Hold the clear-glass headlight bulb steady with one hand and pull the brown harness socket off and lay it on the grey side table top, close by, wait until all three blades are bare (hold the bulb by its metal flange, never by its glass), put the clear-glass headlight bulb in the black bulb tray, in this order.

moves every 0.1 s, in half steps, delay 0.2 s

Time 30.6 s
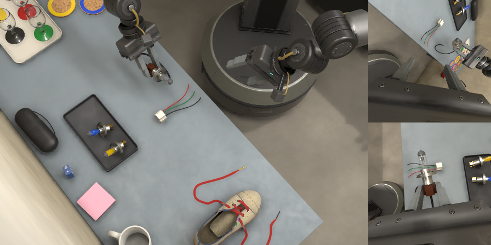C570 R487801399533584456433488427030e447715484 L541785390436574520431433527072e642734404

R537492495496476501500 L421512498507516551500
R520496500499488501500 L436508500506514541500
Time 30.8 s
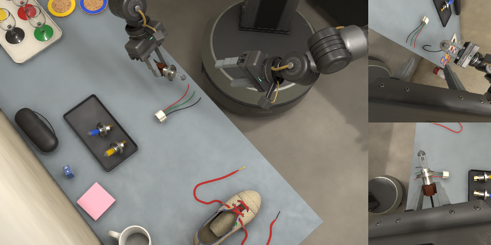C570 R494799398538584460447485417030e450712480 L531787390424559526448420529072e640744404

R507498502500494500500 L456504500504508530500
L479502501
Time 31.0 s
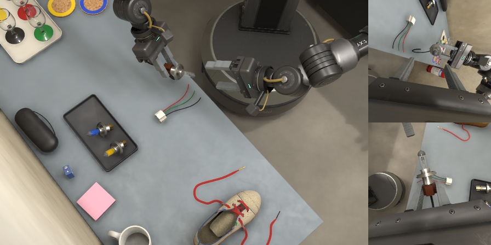C570 R498798397541583463456483412030e451711477 L522788389415542534468410529072e632755406

L493502501501500507500
hold
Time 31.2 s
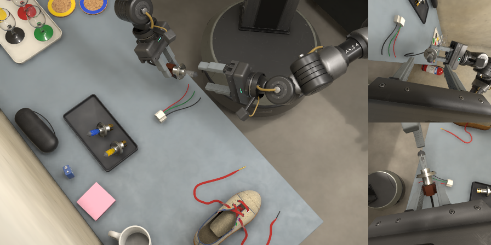C570 R499798397542583464457483411030e452711477 L519788389414535536475408529072e631757407

R500500500
hold
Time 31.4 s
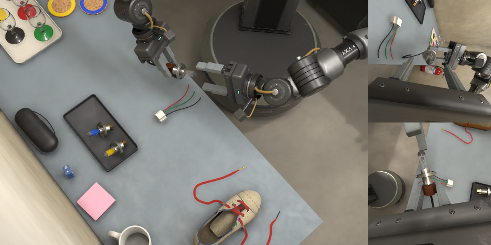C570 R499798397542583464457483411030e452711477 L518789389413533536477407529072e630758408

L499500501499500499492
L493502504
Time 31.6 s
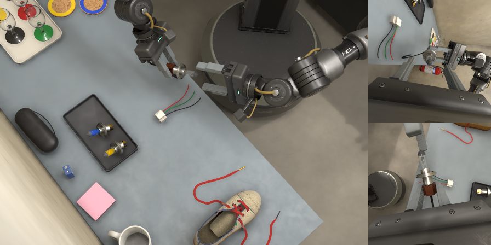C570 R499798397542583464457483411030e452711477 L518789389413532536478407529072e630759408

L483506508
L471512514500498497500
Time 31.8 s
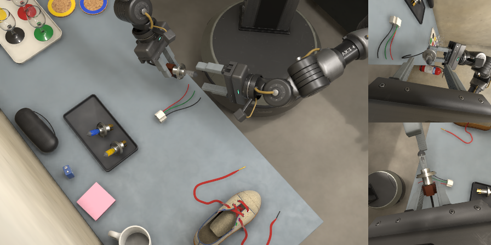C570 R499798397542583464457483411030e452711477 L518789390413533536477407529066e629758408

L459516517499498496500
L453518520499498496500
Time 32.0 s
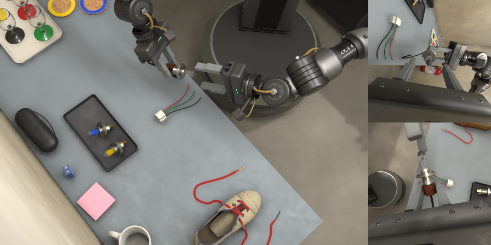C570 R499798397542583464457483411030e452711477 L517789390413533536477407529064e628758408

L453518520497498497500
L456518520497496497500
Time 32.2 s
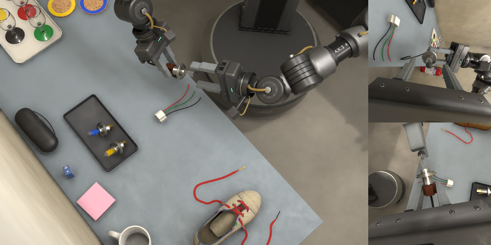C570 R499798397542583464457483411030e452711477 L513791392413534536476408529064e625759410

L464514515497496497500
L474510511
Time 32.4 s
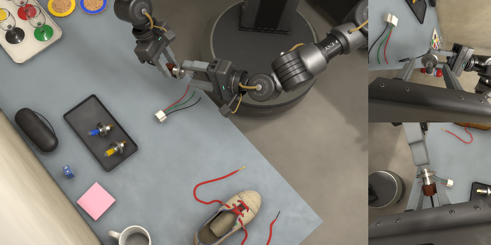C570 R499798397542583464457483411030e452711477 L508793394413535535475408530064e620759412

L486506505
hold
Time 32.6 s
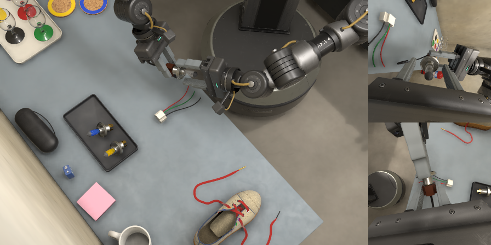C570 R499798397542583464457483411030e452711477 L504794395413536534473408530064e616759414

hold
L500498500
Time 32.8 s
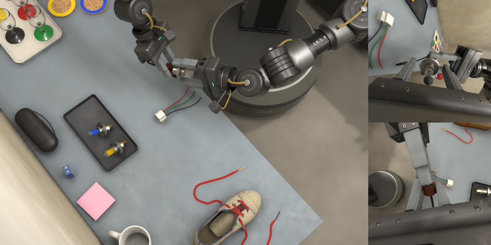C570 R499798397542583464457483411030e452711477 L502795396413537533473409530064e614759415

L500498500500500500467
hold
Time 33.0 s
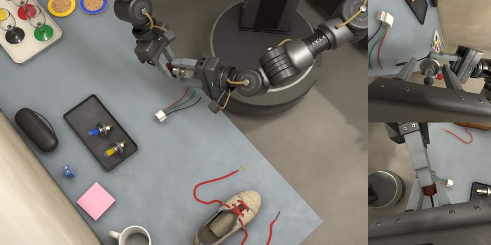C570 R499798397542583464457483411030e452711477 L502795396413537533473409530064e614759415

hold
hold
